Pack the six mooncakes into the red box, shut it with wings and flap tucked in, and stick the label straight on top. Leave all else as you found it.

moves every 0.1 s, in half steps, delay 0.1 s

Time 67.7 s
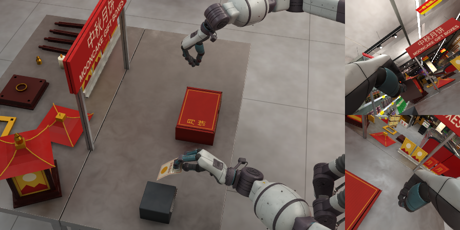C548 R525823622517598496404517521000t521550653i530565654m506564653e641775678 L507819482413546519545589490000t521452653i530435654m506433654e623781375

L531498609e469568553
L530498610500500500500e468568561
L530504607e470570567
L530500610e469568573
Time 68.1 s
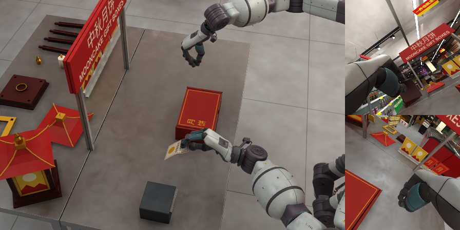C548 R526823622517598496404518521000t521550653i530565654m506564653e640775678 L513819506414547518546588490000t521452653i530435654m506433654e617795386

L531504609e470568577
L530500610500500497500e472564583
L531502609e475562586
L531500609e475558591
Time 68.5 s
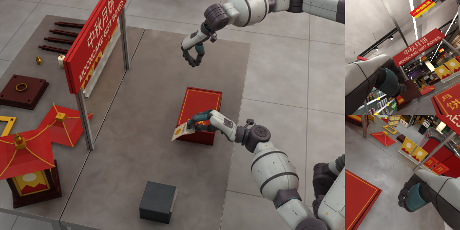C548 R525823622517598496404517521000t521550653i530565654m506564653e640775678 L520820529414548518547588490000t521452653i530435654m506433654e610810402

L531504609e479556596
L529498608e481550599
L529502606e484546599
L529502598e488540594
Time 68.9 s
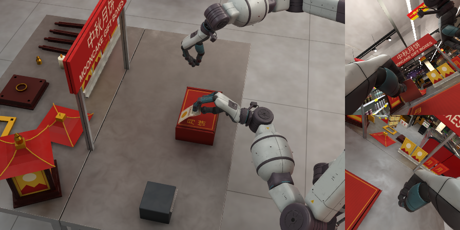C548 R525823622517598496404517521000t521550653i530565654m506564653e641775678 L526820552414548518547588490000t521452653i530435654m506433654e605822423

L525500584e491530582
L516498558500500500500e495518556
L510502533e497510532
hold
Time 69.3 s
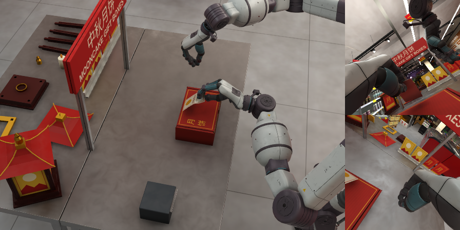C548 R525823622517598496404517521000t521550653i530565654m506564653e641775678 L530820568414548517547588490000t521452653i530435654m506433654e603829440

hold
hold
hold
R499502486 L501504502506500498500
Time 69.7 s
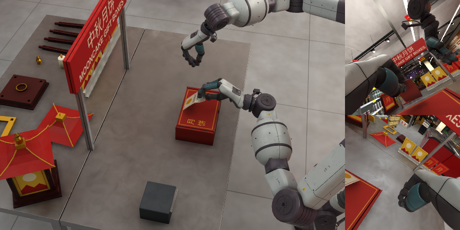C548 R525823622517598496404517521000t521550653i530565654m506564653e641775678 L531820569414548518547588490000t521452653i530435654m506433654e603829442

R496506465 L501508502510498497500
R493512438e466510478 L503520500515498496500
R491514417e456512468 L504528499515498496500
R488514404e449520458 L509534498
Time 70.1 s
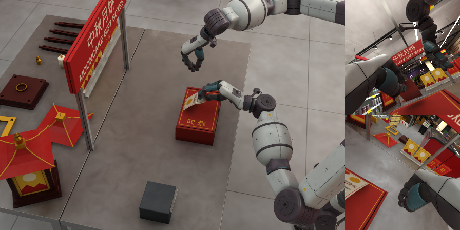C548 R525825613517598495404518521000t521550653i530565654m506564653e637776676 L531823569415548521549587498000t521452653i530435654m506433654e605831443

R487514400e447522452 L512532496
R490518400502498499500e446524451 L516536495
R490518403e450522450 L519532496502500499500
R491524414e457524452 L516524498
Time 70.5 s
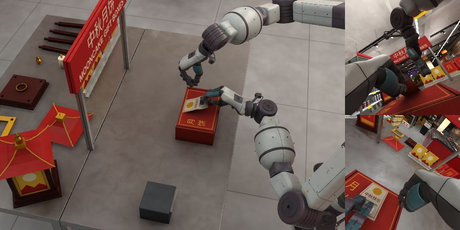C548 R522828591518598496404518520000t521550653i530565654m506564653e626781666 L534831569415548522549587500000t521452653i530435654m506433654e609833442

R492528426e466524458 L509514498
R496538441e476524465 L504508499
R497540455 Lt500496499
R498534474 Lt500499500i500501500m500501500
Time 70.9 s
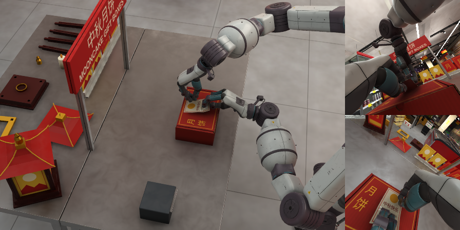C548 R521835577518598497404518520000t521550653i530565654m506564653e618786657 L536833568415548522550587500000t521452653i530435654m506433654e611835442

R499530486 Lt500501500i500499500m500499500
R499522496
R502522499 Lt500501500i500499500m500498500
R503520500500500500500 L504500499i500498500m500498500
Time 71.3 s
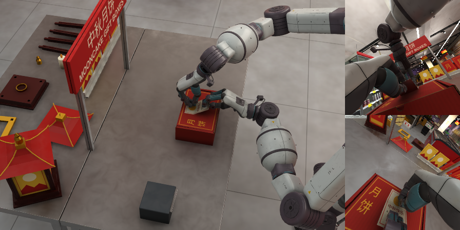C548 R520839574517598496404517520000t520548653i530562653m506564653e617789654 L536833568415548522550587500000t521454653i530435654m506432654e611834442

L506498498t501502499i500496500m500497500
R504518499t501504499i500502501 L506494498t501505499i500493500m500495500
Rm500500501 L507492500t501505499i500493501m500495501
Rt501504499 Li500495501
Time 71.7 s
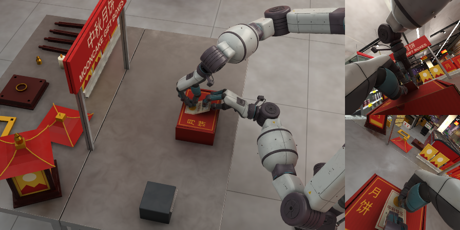C548 R520839574516599496404517521000t520547653i530560653m506563653e618789654 L537833568415548522550587500011t521461653i530429654m506428654e611834441

Rt501504499 L507494500
Ri501504502 Li500499500m500499500
Rt501504499 Lt501497499i500499500
Lt501496499
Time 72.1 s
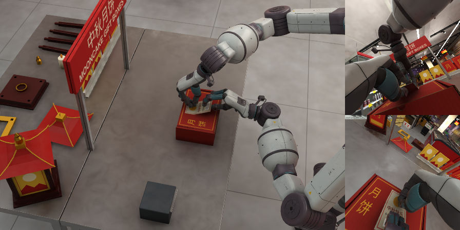C548 R520839574516599496404517520000t520547653i530560653m506562653e618789654 L537833568415548522550587500017t521463653i530426655m506425654e612835441

Ri501505501
Rt501503498 L504496499t502495499
hold
Rt500503499i501505502 Lt501495500
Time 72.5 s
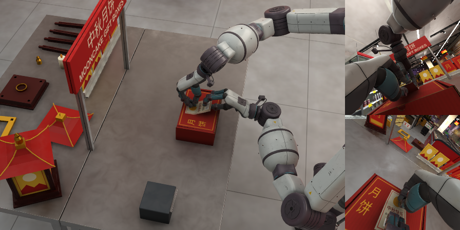C548 R520839574516599496404517521000t520547653i530560652m506562653e618789654 L538833568415548522550587500016t522461653i530425655m506425654e612835441

L503496500
hold
hold
L502498499
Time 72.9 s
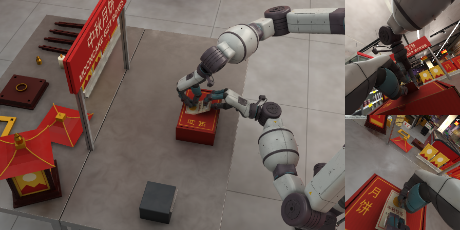C548 R520839574516599496404517521000t520547653i530560652m506562653e618789654 L538832568415548522550587500013t522459653i530425655m506425654e612835441

hold
Rt501502499i501506502 Lt500499499
L500498500
Lt499501500
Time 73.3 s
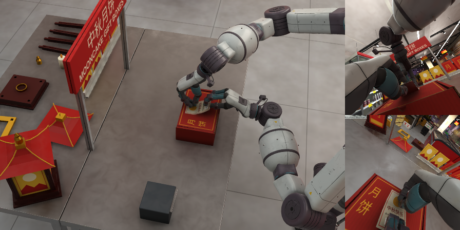C548 R520839574516599496404517521000t520547652i531560652m506562653e618789654 L539832568415548522550587500012t522458653i530425655m506425654e612835441

hold
hold
Lt500501500
hold
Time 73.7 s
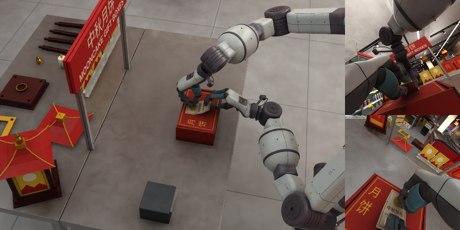C548 R520839574516599496404517521000t520547652i531560652m506561653e618789654 L539832568415548522550587500013t521459653i530425655m506425654e612835441

L496502501
hold
hold
hold
L508500497
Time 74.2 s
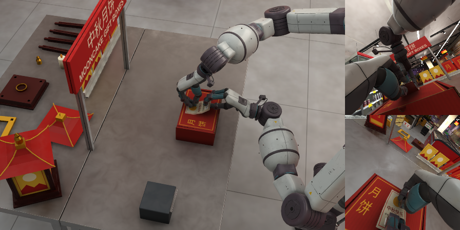C548 R520839574516599496404517521000t520547652i531560652m506561653e618789654 L538832568415548522550587500014t521459653i530425655m506425654e612835441

L521500494
L538500491e514504489
R504514499 L550498487t500502500i500498500m500498500e518504484
L551504482498500501500t500506500i500494500m500494500e523504478
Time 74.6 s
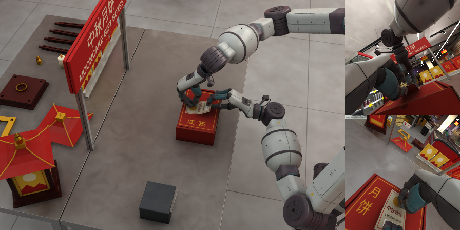C548 R520839574516599496404517521000t520547652i531560652m506561653e618789654 L543832567415548522550587500014t521459653i530425655m506425654e614835440

L542510473494500502500t500508500i500492500m500492500e523502470
L519520458490502503500t500506500e514490455
R503512498 L497532445487502502500e507480442
L484534445487502502500e501476444
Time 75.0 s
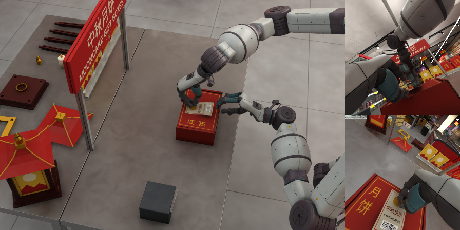C548 R521839574516599496404517521000t520547652i531561652m506562653e618789654 L552833561415548521549587496028t521467653i530418655m506418654e618835433

R504512499 L479530456490500503500e499478456
R509512498t500502500 L478522471
R518512497501500502500i500504502 L482516486
R528512494501500504500t501505499i500501501m500499500 L491510494
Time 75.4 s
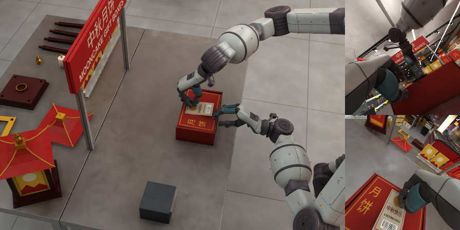C548 R521839574516599496404517521000t520547652i531562653m506563654e618789654 L548839551414548518547588490030t521467653i530417655m506417654e618831423

R537514492501500504500t501506498i500499500 L496504498
R541514494501498504500
R542514493502498506500t501501500i500501501m500501500
R542516493502500506500e522506516
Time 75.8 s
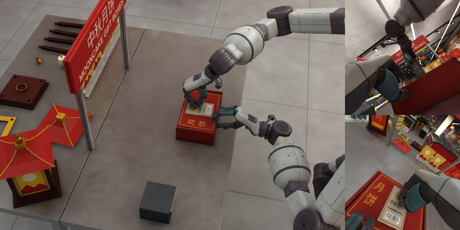C548 R527839572512599497403512520000t520550652i531563654m506562654e622791657 L547840550414548517547588490030t521467653i530417655m506417654e618830423

R543518491502500503500
R544520492502500503500t501502500i500498499m500499500
R544518492502500503500t501505498i500496498m500499499
R542516493502500503500t501505499
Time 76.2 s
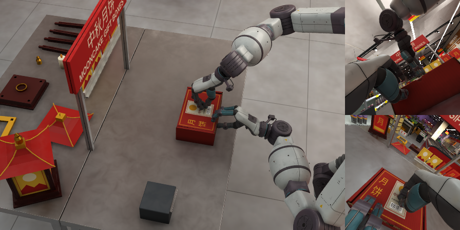C548 R534839571505600498402506521000t520550652i531565655m506563654e626792660 L547841550414548517547588490030t521467653i530417655m506417654e618831423

R541514492504498505500t500501500i500499500m500501500
R536502495502498503500t500492502i500508502m500509502
R530486500501500502500t500477502i500520502m500519502 L499498498t500502500i500498500m500498500
R518462521t500468501i501531501m500531501e511476522 L501486492t500506501i500495500m500495500
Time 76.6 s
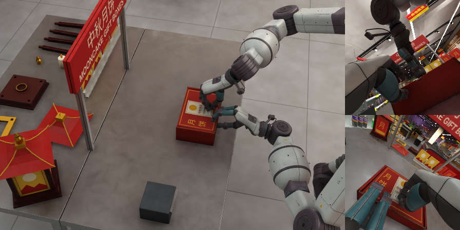C548 R542839569501600499402501520000t520549652i531566655m506565654e630794662 L547841550414548517547588490030t521467653i530417655m506417654e618831423

R511444544t500474499i499522499m500522499e518458537 L503470480499500498500t500509500i500492500m500492500
R511440572t500486499i499516499m500516499e535450551 L502452459498500491500t500510500i500490500m500490500
R514448589e551450559 L497440440498500484500t500510500i500490500m500490500
R511448599t501499500i499504500e561448562 L487438420495500476500e487434420
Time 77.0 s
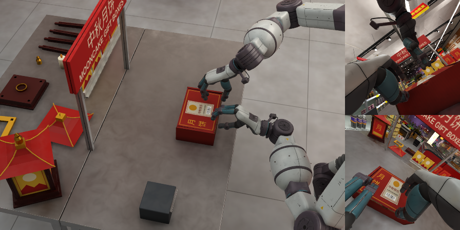C548 R545829578500600500402500521056t520518653i531595655m506594655e635787669 L547835546415550517549586490047t521476653i530409655m506409654e618827418

R511452599i499500499e563448558 L480448410493500470500e484420412
R511452594e564448552 L474452405492500469500e485408409
R509456588e561452545 L472452406492500469500e487400412
R507466567 L476454411493500470500e490398420
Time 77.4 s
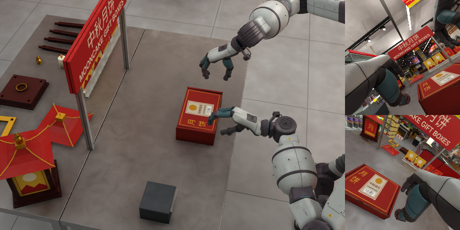C548 R548818599500600499402500521060t521517653i530598654m506598655e648776682 L544823527427567515565574486060t521482653i530402655m506402654e615811400

R505480544 L479462421494500472500e496406431
R503492520 L483474443496498478500e499430451
L488482464498498487500e500456473
L495494484
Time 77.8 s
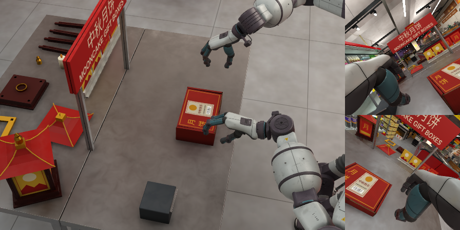C548 R549813609500600499402500521060t521517653i530598654m506598655e656770686 L540815511441580512578560483060t521482653i530402655m506402654e614791385

L498500494499500498500
hold
hold
hold
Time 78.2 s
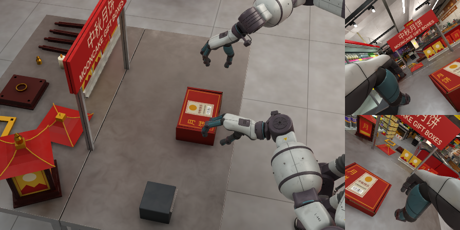C548 R549813609500600499402500521060t521517653i530598654m506598655e656770686 L539814508444582511580558483060t521482653i530402655m506402654e614788383

hold
R500502500
L501500502
R500502500
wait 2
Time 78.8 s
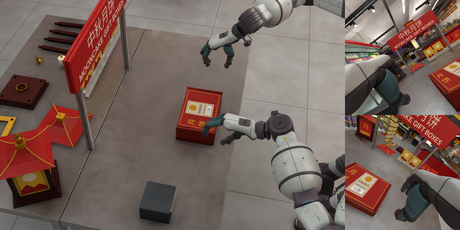C548 R549813609500600499402501521060t521517653i530598654m506598655e656770686 L540814508444582511580558483060t521482653i530402655m506402654e614789384

hold
hold
hold
hold
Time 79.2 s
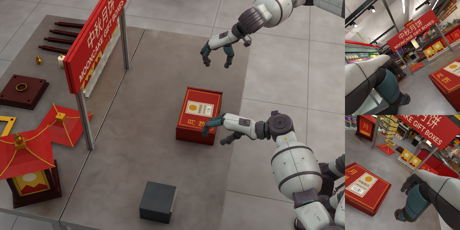C548 R549813609500600499402501521060t521517653i530598654m506598655e656770686 L540814508444582511580558483060t521482653i530402655m506402654e614789384

hold
hold
hold
hold
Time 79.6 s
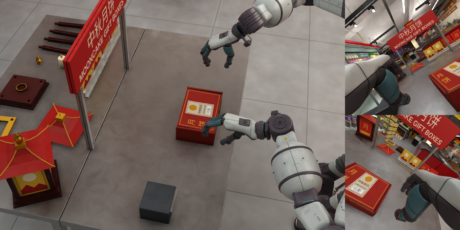C548 R549813609500600499402501521060t521517653i530598654m506598655e656770686 L540814508444582511580558483060t521482653i530402655m506402654e614789384

done
